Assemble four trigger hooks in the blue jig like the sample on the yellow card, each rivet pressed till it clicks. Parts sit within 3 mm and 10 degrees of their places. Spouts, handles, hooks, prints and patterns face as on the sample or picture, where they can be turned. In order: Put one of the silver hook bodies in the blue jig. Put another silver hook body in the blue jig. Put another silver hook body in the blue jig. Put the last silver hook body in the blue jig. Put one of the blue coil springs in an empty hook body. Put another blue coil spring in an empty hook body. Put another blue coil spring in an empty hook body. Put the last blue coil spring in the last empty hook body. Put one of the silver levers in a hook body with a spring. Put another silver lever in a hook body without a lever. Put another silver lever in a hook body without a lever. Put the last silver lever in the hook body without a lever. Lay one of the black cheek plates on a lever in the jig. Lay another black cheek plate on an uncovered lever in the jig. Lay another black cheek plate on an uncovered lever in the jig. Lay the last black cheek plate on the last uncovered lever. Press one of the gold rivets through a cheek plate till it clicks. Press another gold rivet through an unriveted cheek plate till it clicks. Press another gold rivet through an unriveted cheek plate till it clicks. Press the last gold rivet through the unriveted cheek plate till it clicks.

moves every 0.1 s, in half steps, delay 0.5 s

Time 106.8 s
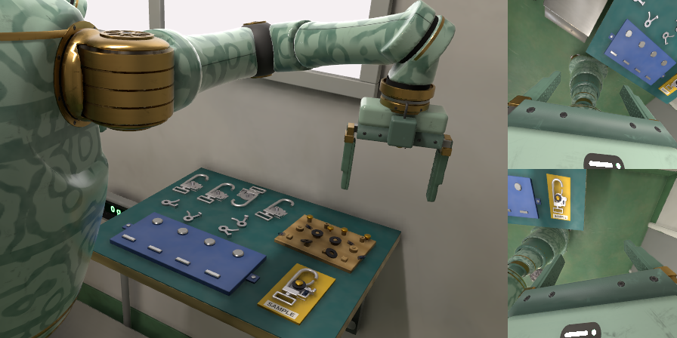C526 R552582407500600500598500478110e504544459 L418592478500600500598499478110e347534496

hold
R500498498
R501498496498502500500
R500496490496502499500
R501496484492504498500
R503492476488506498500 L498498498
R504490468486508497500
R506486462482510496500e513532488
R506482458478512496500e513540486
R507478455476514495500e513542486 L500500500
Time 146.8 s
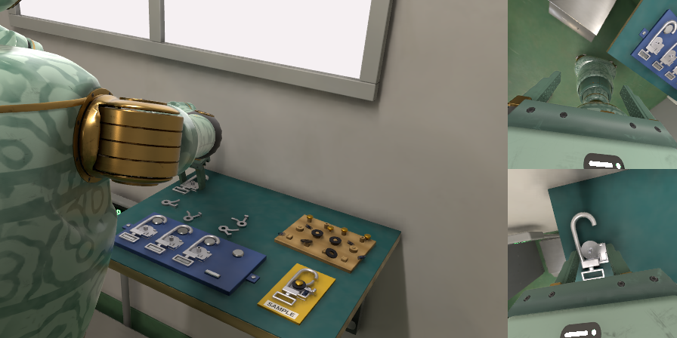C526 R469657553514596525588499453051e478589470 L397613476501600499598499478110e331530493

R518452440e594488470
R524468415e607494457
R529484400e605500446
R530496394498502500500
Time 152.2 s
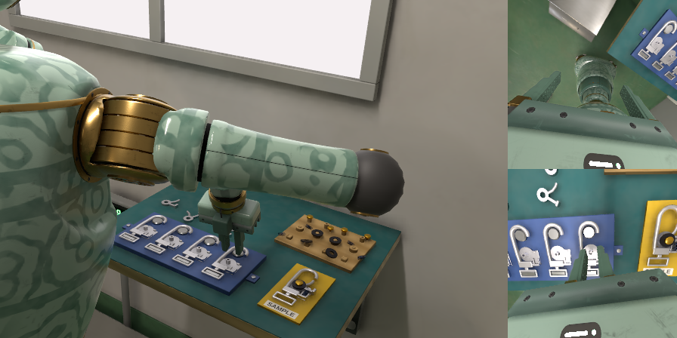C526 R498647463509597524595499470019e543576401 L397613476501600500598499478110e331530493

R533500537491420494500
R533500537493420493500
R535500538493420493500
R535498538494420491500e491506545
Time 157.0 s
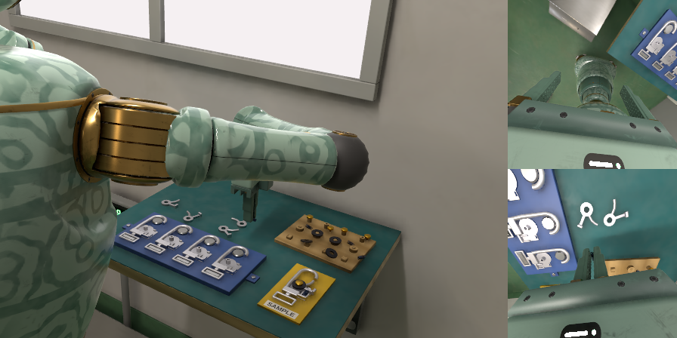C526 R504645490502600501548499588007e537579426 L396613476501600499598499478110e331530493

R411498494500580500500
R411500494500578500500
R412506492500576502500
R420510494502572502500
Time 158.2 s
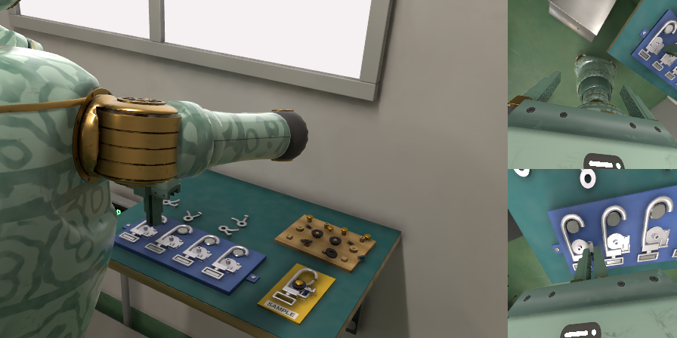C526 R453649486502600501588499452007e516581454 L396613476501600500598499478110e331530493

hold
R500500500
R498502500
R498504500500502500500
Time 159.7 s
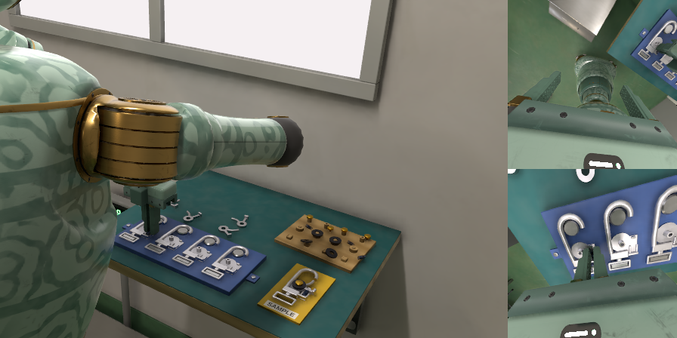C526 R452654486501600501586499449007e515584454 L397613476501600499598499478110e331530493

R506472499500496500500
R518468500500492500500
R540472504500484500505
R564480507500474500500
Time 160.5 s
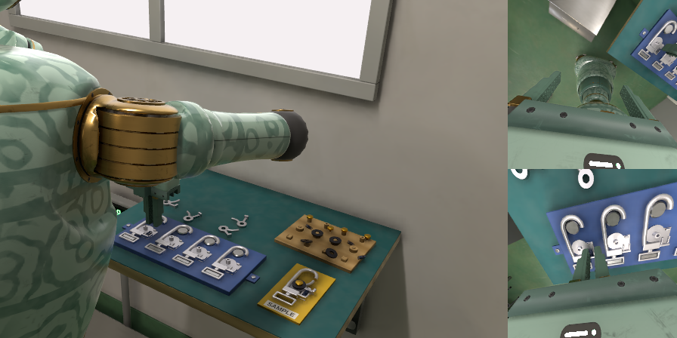C526 R455648486501600501588499453010e517580454 L396613476501600499598499478110e331530493

R592500511500462498500
R591498513502462498500
R591500513500462500500
R592500511500462500500
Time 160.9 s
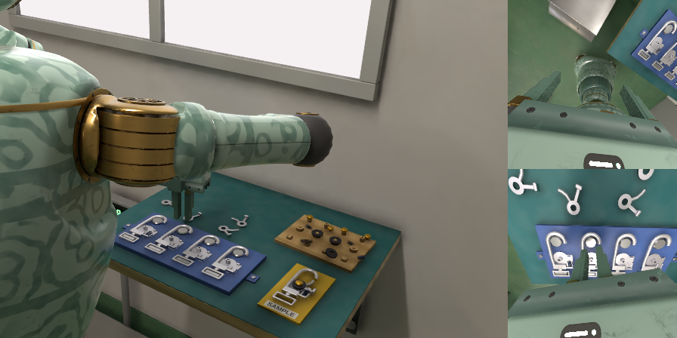C526 R472646488501600501597500476015e526578445 L397613476501600499598499478110e331530493

R590500510500462498500
R590498510500464498500
R591498513500464498500
R591500513500462500500
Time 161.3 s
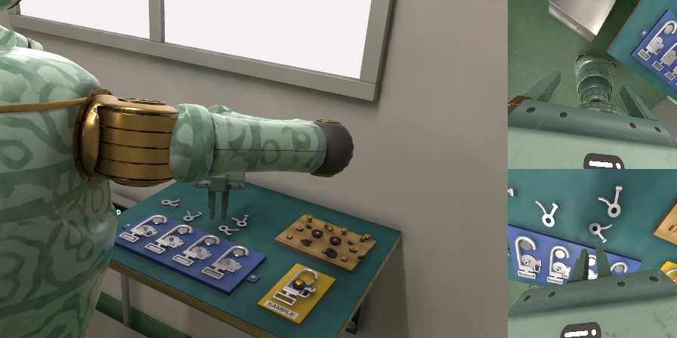C526 R491646491501600501600499503015e533578435 L397613476501600499598499478110e331530493

R590500510500462500500
R592498511500462498500
R588500510500462498500
R585506511500464498500
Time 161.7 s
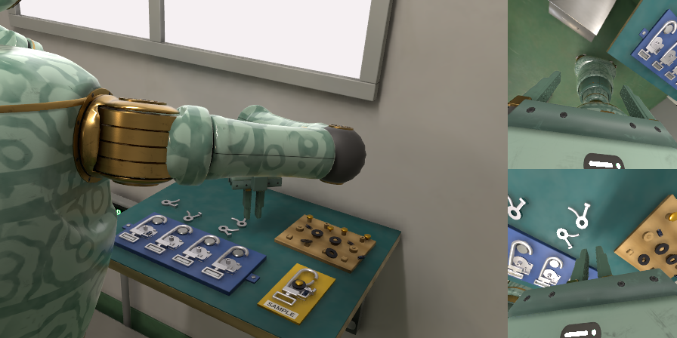C526 R511646494501600500596499529015e536577428 L397613476501600500598499478110e331530493

R572514509500470498500
R550522506502478498500
R528524504502488498500
R510518502
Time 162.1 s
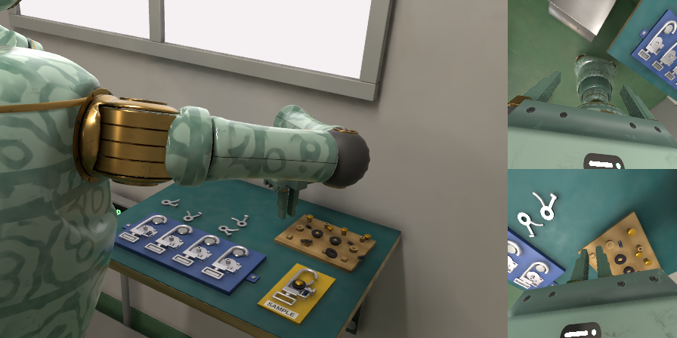C526 R530646496501600499584500554015e537578426 L397613476501600500598499478110e331530493

R500512500
R498506500500500500500
hold
R500498500
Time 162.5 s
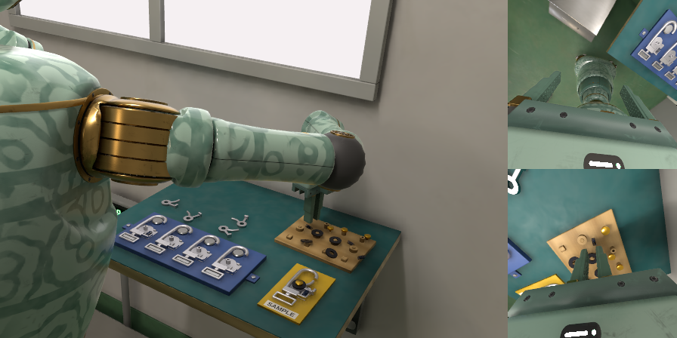C526 R544650498501600500572500570015e536580427 L397613476501600500598499478110e331530493

hold
R500504500
R500512500
R498516500
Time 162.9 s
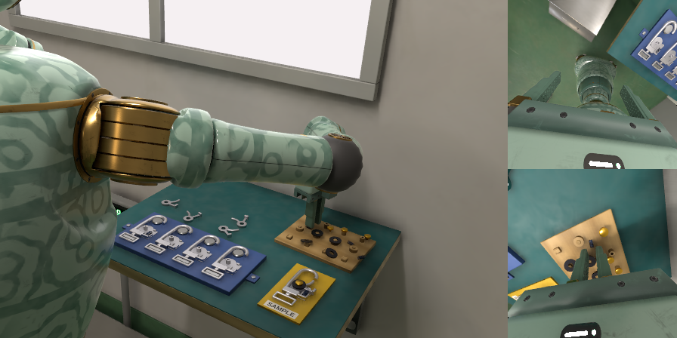C526 R544652498501600500571500570015e536581428 L397613476501600500598499478110e331530493

R498514500
R500508500
hold
R498500500
R498500498500500500492
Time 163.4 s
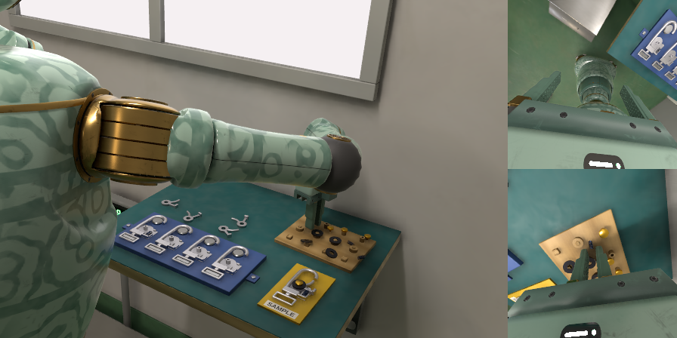C526 R544654498501600500571500570015e535582428 L397613476501600499598499478110e331530493

hold
hold
hold
hold
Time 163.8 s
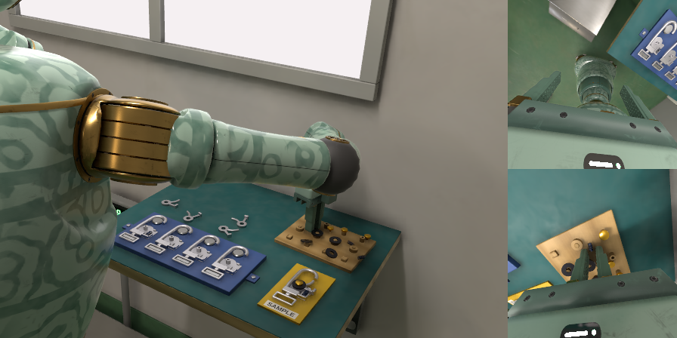C526 R544655499501600500571500570015e535583429 L397613476501600499598499478110e331530493

hold
R500484500
R496470499500498500500
R485460495500490500500
R468458489500476500500
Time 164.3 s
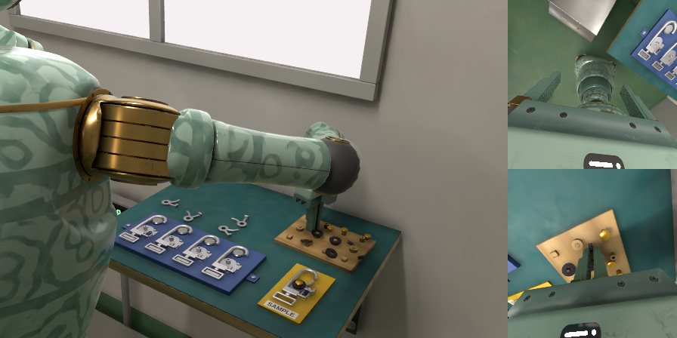C526 R544655498501600500571500570007e535583429 L397613476501600499598499478110e331530493

R438466483500456500500
R411478476500440500500e511486478
R396488470500430500500
R390496467498424500500
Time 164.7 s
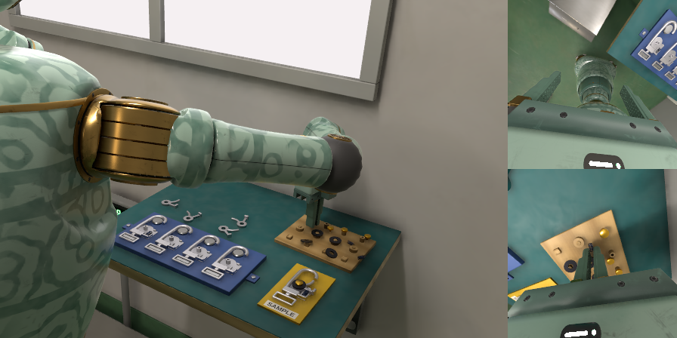C526 R543651498501600500570500571007e535581428 L397613476501600499598499478110e331530493

R390500467498422500500
R390502469498424502500
R388500469500422502500
R386500468500422502500
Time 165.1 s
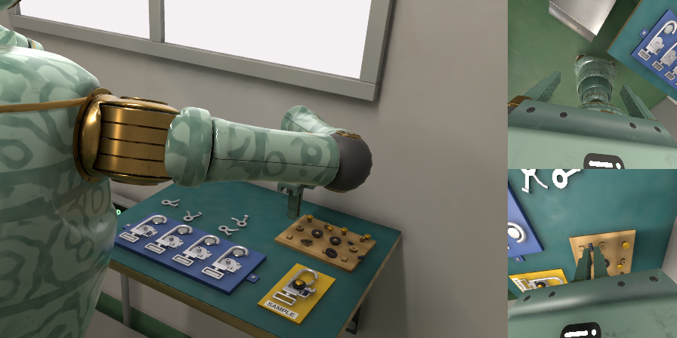C526 R529645494501600500542499591007e538578424 L397613476501600499598499478110e331530493

R388500469500424500500
R388502469498424500500
R394506470498426502500
R402512472498432502500
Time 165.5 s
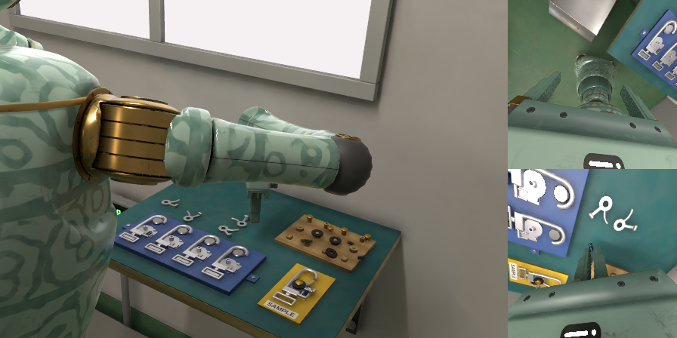C526 R506645488502600500487500599007e538579423 L397613476501600499598499478110e331530493

R425520478500448502500
R452524486500466500500
R477524493500484500500
R492520498
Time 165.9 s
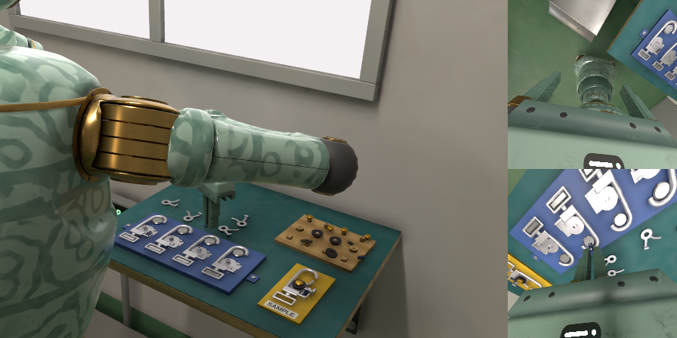C526 R483645481502600501436501577007e534583429 L397613476501600499598499478110e331530493

R498512500
hold
hold
hold
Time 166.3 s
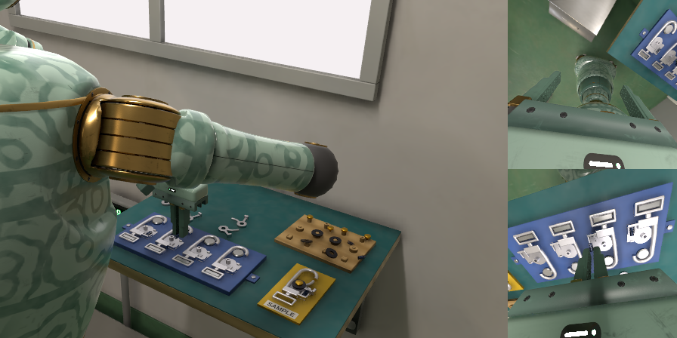C526 R469650477502600500414501550007e528588437 L397613476501600500598499478110e331530493

hold
R500500500500502500500
R500502500
R500504498
R500506498
R500506500
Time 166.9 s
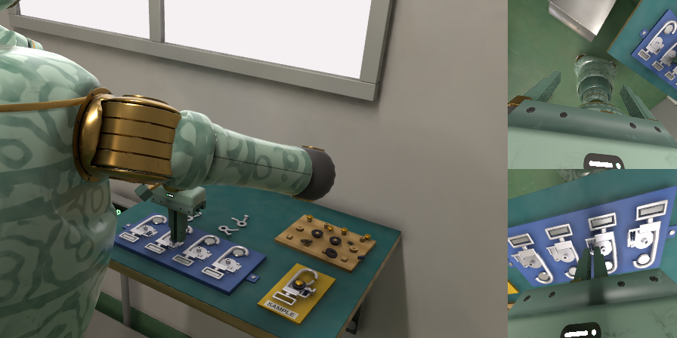C526 R468652477501600501413501550007e527590437 L397613476501600500598499478110e331530493

R500504500
hold
hold
hold
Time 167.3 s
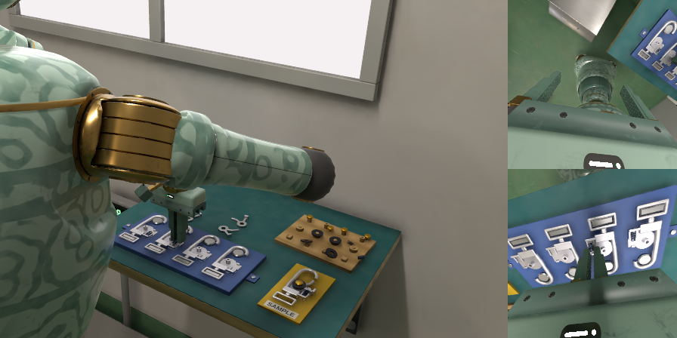C526 R468653477501600500414501551007e527591437 L397613476501600499598499478110e331530493

R500500500500500500503
hold
R498492500
R498480498
R509470498502502500500
